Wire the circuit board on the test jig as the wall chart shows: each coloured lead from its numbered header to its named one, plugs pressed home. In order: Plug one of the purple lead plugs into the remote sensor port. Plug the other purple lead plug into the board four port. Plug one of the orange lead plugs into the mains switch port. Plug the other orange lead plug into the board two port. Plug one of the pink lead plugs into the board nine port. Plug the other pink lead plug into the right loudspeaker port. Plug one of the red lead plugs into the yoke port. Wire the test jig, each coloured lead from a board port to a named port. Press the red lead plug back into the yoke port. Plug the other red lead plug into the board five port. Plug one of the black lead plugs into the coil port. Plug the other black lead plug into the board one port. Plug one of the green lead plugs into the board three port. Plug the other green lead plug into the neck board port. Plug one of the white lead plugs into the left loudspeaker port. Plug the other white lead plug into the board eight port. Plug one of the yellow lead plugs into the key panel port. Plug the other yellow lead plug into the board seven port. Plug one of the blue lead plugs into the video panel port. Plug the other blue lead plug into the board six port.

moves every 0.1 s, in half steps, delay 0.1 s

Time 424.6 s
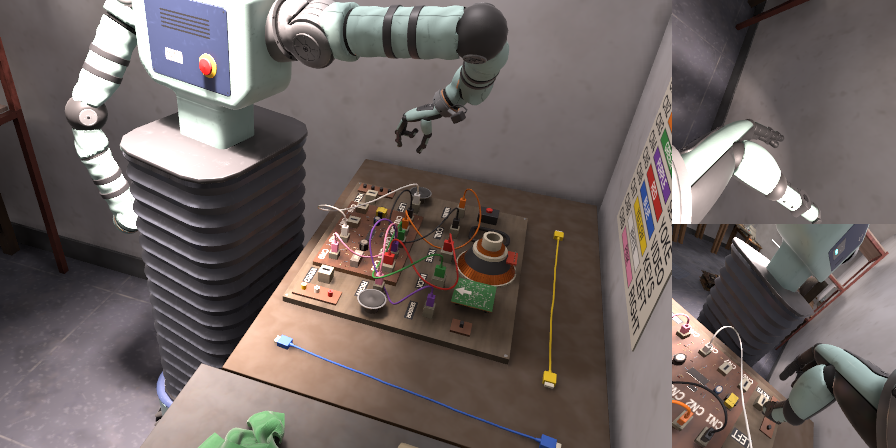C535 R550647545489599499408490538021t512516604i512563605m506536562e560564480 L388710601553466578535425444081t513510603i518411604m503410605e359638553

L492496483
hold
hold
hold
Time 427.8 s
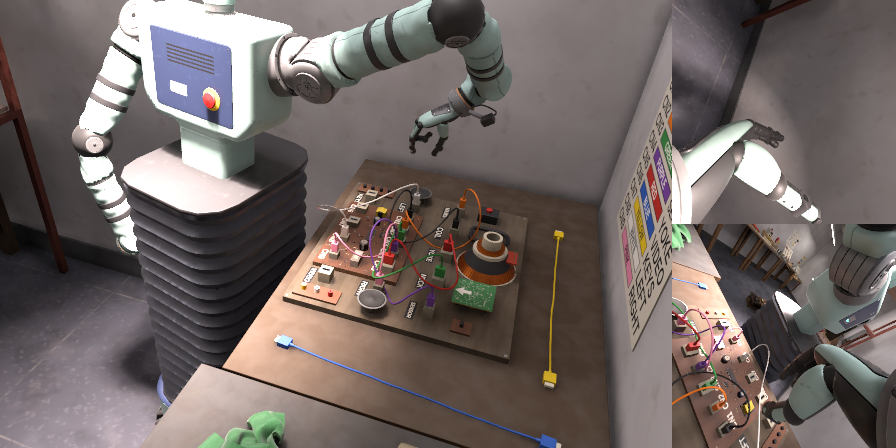C535 R557642524491599509401492489021t512516604i512563605m506536562e549556480 L387727599553466578535426443081t513510603i518411604m503410605e360656555

R544498416514436500500
R545500414514436503500
R544502413513436504500
R544506413511438506500
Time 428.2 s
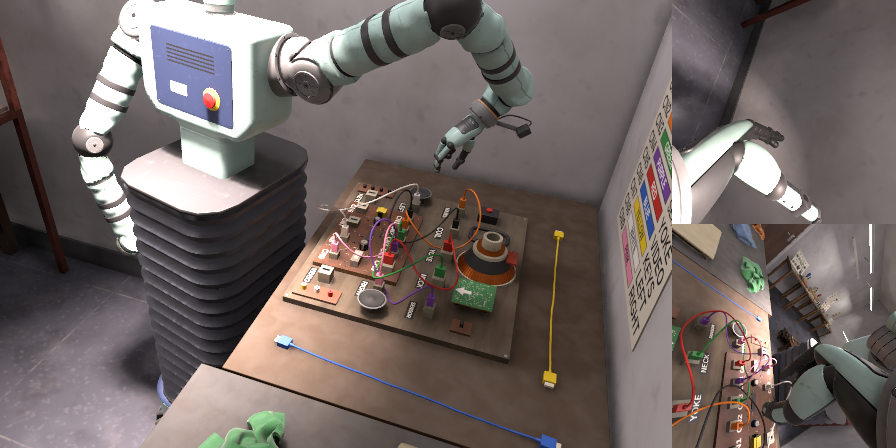C535 R567642504482597516418494443021t512516604i512563605m506536562e548554481 L387727599553466578535426443081t513510603i518411604m503410605e360656555

R546506413510438507500
R548508414510436510500
R546512416508436511500
R545514417507436510500
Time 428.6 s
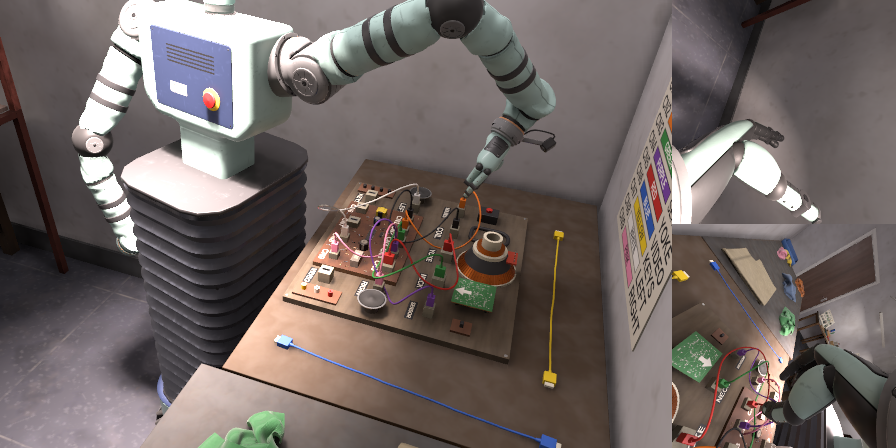C535 R577644485467594512453495412021t512516604i512563605m506536562e550555482 L387727599553466578535426443081t513510603i518411604m503410605e360656555

R545514417506436511500
R545510417503436514500
R545510417501436513500
R544522419500438514500
